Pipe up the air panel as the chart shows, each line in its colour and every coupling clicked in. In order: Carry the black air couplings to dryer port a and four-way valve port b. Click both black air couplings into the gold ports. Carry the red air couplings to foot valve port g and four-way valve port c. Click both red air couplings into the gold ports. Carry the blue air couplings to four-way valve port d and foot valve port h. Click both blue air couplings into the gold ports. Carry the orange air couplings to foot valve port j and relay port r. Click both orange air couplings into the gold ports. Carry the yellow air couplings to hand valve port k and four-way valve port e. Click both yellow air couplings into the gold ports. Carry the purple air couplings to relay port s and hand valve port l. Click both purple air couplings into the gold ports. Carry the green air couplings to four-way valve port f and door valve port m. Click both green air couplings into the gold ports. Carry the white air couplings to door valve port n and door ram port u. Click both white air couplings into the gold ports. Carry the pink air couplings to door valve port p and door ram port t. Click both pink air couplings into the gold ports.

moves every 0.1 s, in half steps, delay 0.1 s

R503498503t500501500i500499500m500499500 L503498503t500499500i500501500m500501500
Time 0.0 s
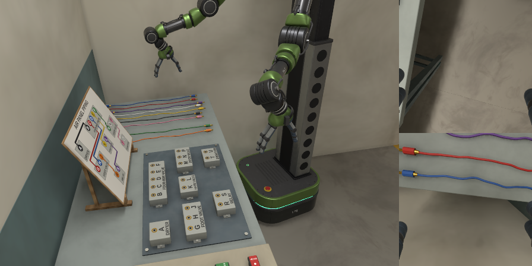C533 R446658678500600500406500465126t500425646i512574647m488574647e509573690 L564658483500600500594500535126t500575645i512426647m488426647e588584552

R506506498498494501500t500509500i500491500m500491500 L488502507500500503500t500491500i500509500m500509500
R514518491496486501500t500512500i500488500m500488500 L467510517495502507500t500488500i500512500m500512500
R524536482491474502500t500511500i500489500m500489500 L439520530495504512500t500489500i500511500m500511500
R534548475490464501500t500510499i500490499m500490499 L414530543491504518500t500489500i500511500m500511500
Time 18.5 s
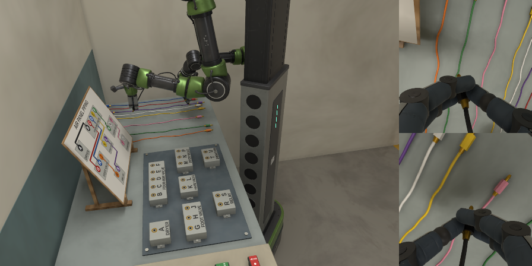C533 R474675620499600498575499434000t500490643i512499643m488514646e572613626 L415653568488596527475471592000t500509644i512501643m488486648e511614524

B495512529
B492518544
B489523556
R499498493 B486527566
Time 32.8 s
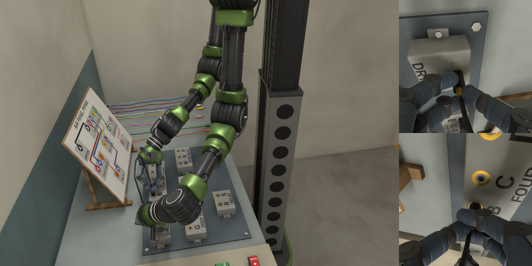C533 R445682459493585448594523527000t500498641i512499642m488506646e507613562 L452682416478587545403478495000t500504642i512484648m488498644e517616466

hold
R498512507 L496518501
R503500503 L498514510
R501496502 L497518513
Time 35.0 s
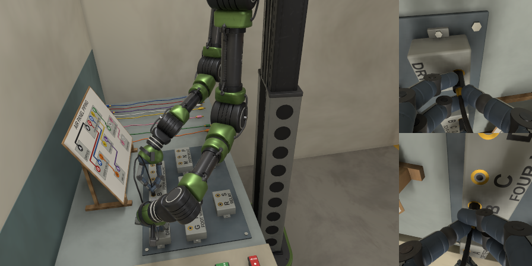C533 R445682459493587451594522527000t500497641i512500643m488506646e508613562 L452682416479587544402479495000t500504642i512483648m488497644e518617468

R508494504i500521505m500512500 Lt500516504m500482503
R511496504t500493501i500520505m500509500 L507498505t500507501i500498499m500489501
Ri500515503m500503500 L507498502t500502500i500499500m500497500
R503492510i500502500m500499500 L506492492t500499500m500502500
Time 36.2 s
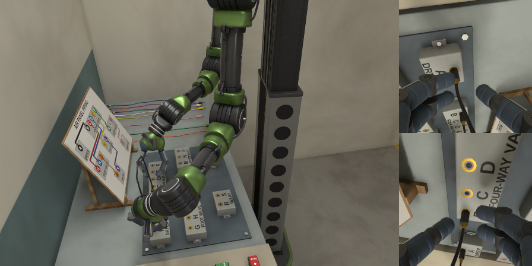C533 R447675471494590456595519526023t500479645i512520646m488520646e513615572 L451670407481591536403478504023t500520646i512480646m488481647e516616464

R497502555525510492500 L434424503457526499500
R497500555524510491500 L434422508457526502500
R497498555524512491500 L433420514457526502500
R495498556524510491500 L434420518457526502500
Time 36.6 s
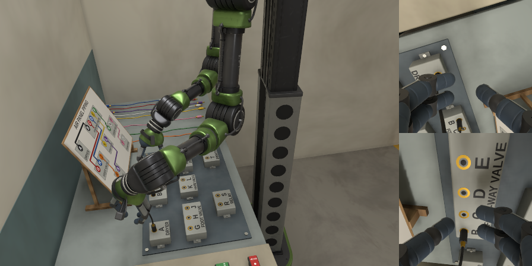C533 R446675480496595469597511522023t500479645i512520646m488520646e513616573 L441658406486598516404482523023t500520646i512480646m488481647e514616464

R495498556525510492500 L436418523459526501500
R496498558526510491500 L437418527459526501500
R496498558526510491500 L436416530457524502500
R496496561525510489500 L438416531457524502500
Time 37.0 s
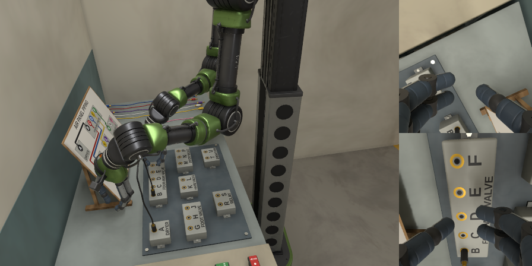C533 R445675489499598482598504518023t500479645i512520646m488520646e513616573 L430645409486599495409489540023t500520646i512480646m488481647e511616464

R496496561525510489500 L437414534456524503500
R496496561525510489500 L440414537457524505500
R496496561525510489500 L441414539457524505500
R496494561525510489500 L441412539457524505500
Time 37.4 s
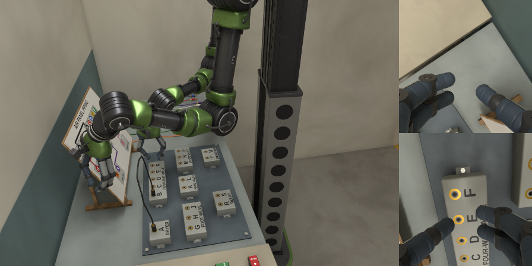C533 R444675499504600495599496512023t500479645i512520646m488520646e512615572 L419632413483595473415500553023t500520646i512480646m488481647e508615465

R497494562525510489500 L442410540456522503500
R497494562524510488500 L444410542456522503500
R497494562524510488500 L444410542457522502500
R497494555522510489500 L450418540461520504500
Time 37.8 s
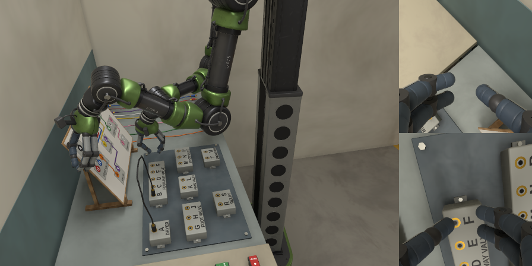C533 R444674509510599508599489506023t500479645i512520646m488520646e510615572 L410618418477586454422512562023t500520646i512480646m488481647e502614465

R499494545519508492500 L459432535469516503500
R500496531 L475454523478510502500
hold
hold
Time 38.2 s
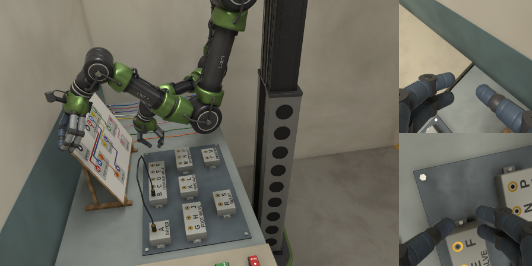C533 R443674516516597518599484499023t500479645i512520646m488520646e509615571 L402607423471575441428523566023t500520646i512480646m488481647e496613466

L501496502
hold
hold
B501498497
B502493488
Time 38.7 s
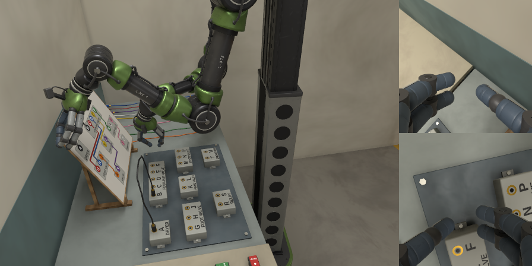C533 R443673517517597519599483499023t500479645i512520646m488520646e509615571 L401605424470574440429525566023t500520646i512480646m488481647e496613466

B504485474
B506477459
B508470447
B510464438
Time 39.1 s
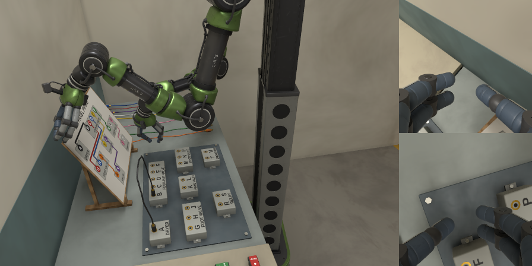C533 R442673525517597519598483494023t500479645i512520646m488520646e510615579 L395606433467574442432524569023t500520646i512480646m488481647e490613475

B510460430
B510457425
B510456422
B511457423
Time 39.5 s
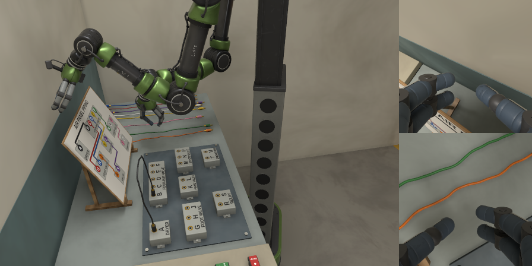C533 R439674560521597514596483476023t500479645i512520646m488520646e517615600 L376606479457574449446525581023t500520646i512480646m488481647e477613503

B510459426
B509462433
B508467441
B507473452
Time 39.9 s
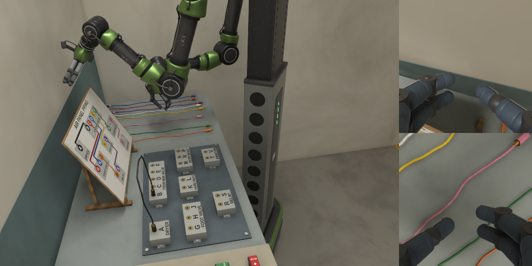C533 R445674600523597510588483456023t500479645i512520646m488520646e529615621 L366605534447574459465525590023t500520646i512480646m488481647e469613534

B506480465
R501498494502500499500 B504488479
hold
hold
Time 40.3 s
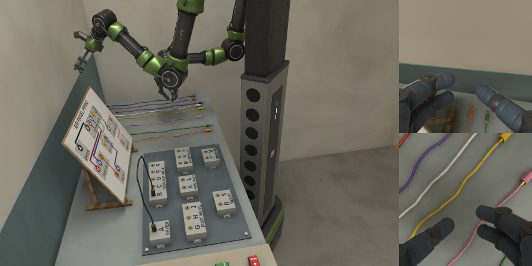C533 R453673623524597506582483445023t500479645i512520646m488520646e537615631 L366605569442574466477525594023t500520646i512480646m488481647e468613551

hold
hold
hold
hold
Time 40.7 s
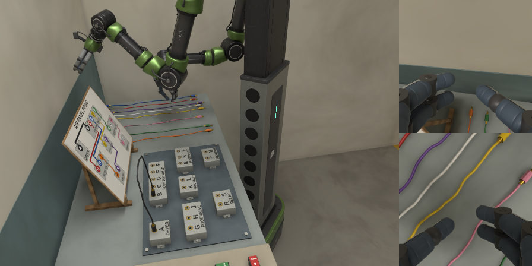C533 R452673622525597507581483444023t500479645i512520646m488520646e536615631 L365606567442574467477524594023t500520646i512480646m488481647e468613551

hold
hold
hold
hold
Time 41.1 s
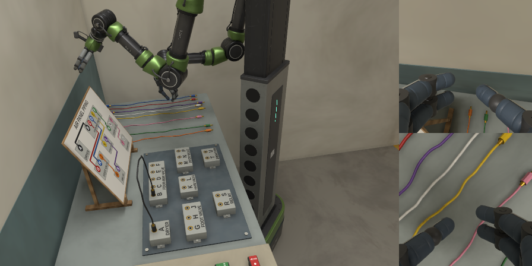C533 R452673623525597507581483444023t500479645i512520646m488520646e536615631 L366605569442574467477525594023t500520646i512480646m488481647e468613551

R503506500e498506501 L503504500e498506501
R503520500e498520501 L504518502e498520501
R504538502e498538501 L504538502e500538500
R503556500e498550501 L504556502e503552500
